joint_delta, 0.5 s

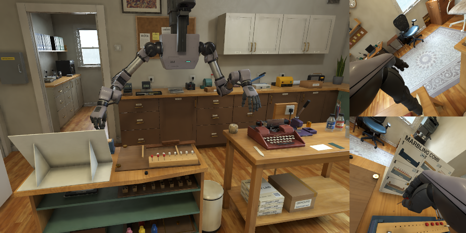R joints -7 47 95 26 -54 34, 455 -563 1034, 0 0 -100, 92 -40 0, 3, tips 15 37 124, 21 54 125, 5 57 125, -12 42 56, -28 40 51. L joints 6 21 119 18 -86 10, 488 350 1125, 0 0 -100, -100 0 0, 96, tips 15 12 123, 26 -105 124, 5 -106 125, -16 -106 122, -40 -102 103. Torso joints 666. Base. Camera 1685 -349 1478, -94 17 -30, 18 98 -1

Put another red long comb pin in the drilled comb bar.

R410624414539597672497t501511496i500495498m500495498r500500500l500500500 L500500500499499499500 B500500500
